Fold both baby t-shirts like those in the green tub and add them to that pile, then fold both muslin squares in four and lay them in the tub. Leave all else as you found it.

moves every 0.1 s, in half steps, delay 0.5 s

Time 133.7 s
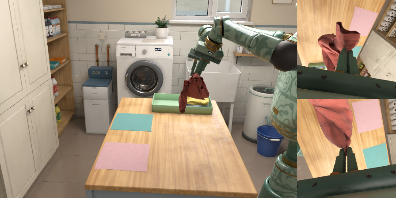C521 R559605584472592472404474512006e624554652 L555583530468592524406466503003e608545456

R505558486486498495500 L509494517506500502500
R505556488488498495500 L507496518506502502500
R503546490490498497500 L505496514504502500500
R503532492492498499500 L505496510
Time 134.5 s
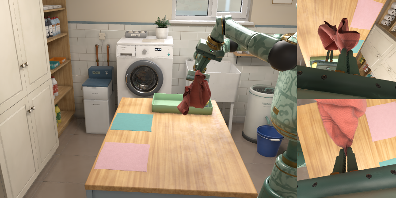C521 R561630579479587456402483512006e624572652 L557582538469590530406466503003e607546458

hold
hold
R504502506500500500540
R507504514498500500540
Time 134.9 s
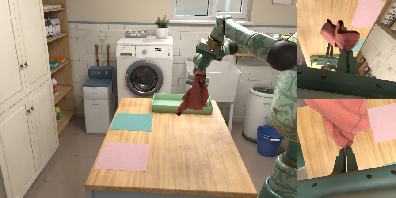C521 R561632578479586454402483512006e624574652 L558582539469590531406466502003e607546458

R511510521498500500526
R514512525498500500500
R514514527498500500500
R514514527496500502500
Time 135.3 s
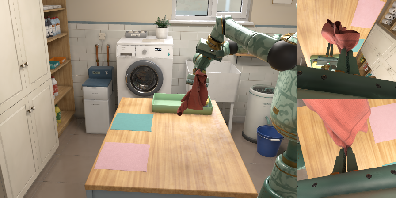C521 R561632579479586454402483513024e625574653 L558582539469590531406467502003e607546458

R512510523
R509506515
R505504508
hold
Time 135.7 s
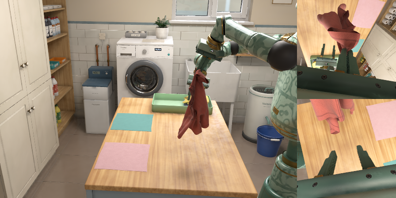C521 R564635585479585453402483513050e629575657 L558582539469590531406467503003e607546458

hold
hold
hold
hold
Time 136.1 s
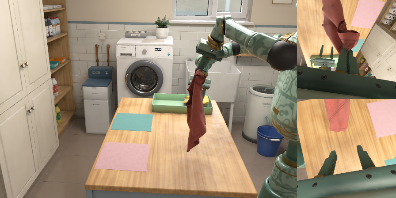C521 R565637588478585452402482513050e632576660 L558582539469590531406467502003e607546458

hold
hold
hold
hold
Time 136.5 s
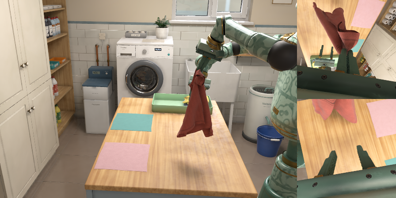C521 R565637588478585452402482513050e632576660 L558582539469590531406467503003e607546458

hold
hold
hold
hold
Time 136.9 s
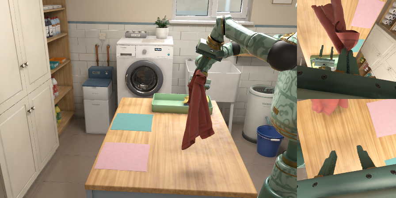C521 R565637588478585452402482513050e632576660 L558582539469590531406467503003e607546458

hold
hold
hold
hold
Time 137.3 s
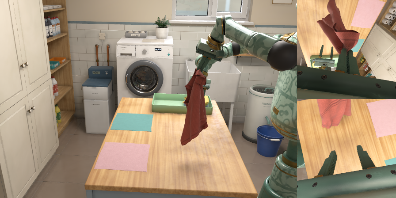C521 R565637588478585452402482513050e632576660 L558582539469590531406467503003e607546458

hold
hold
hold
hold
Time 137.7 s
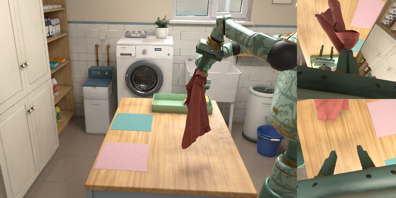C521 R565637588478585452402482513050e632576660 L558582539469590531406467503003e607546458

hold
hold
hold
hold
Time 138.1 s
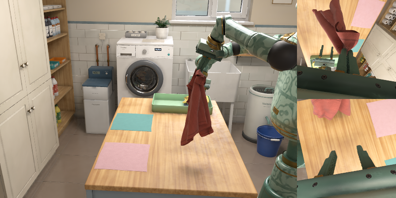C521 R565637588478585452402482513050e632576660 L558582539469590531406467503003e607546458

hold
hold
R500498496494498498500
R497498492486498499500
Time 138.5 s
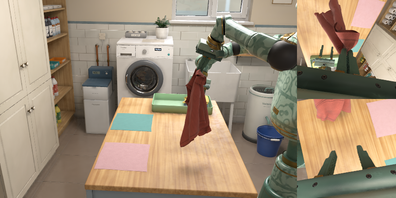C521 R565637588478585452402482513050e632576660 L558582539469590531406467503003e607546458

R495496488478496499500 L500498500
R495496488472496498500
R493496486470496498500
R491496487470496498500
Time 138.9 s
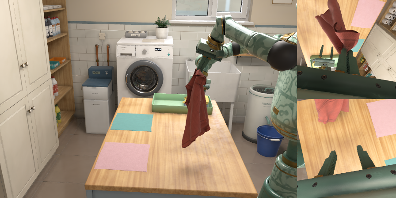C521 R565637588479584450402483513050e632577660 L558582539469590531406467503003e607546458

R493496484470496498500
R493496482470496498500
R493496484470496498500
R493496486470496498500
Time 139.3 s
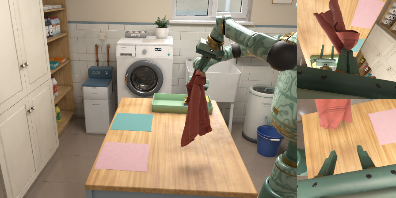C521 R564636585482573434402487513050e633583660 L558582539469590531406467503003e607546458

R493496484470496498500
R493496484470496498500
R493498484470496498500
R493496484472496498500
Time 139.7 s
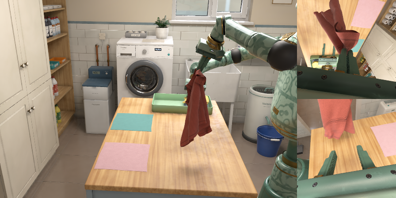C521 R562635582485557419401492512050e634590657 L558582539469590531406467503003e607546458

R493496484472496498500
R493496484472496498500
R493496486476498498500
R497498490484498499500
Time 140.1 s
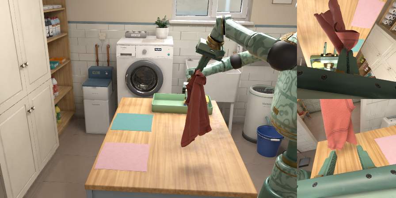C521 R560635579489537408401496510050e633597651 L558582539469590531406466502003e607546458

R500498496490500499500
hold
R502500500500500500500
hold
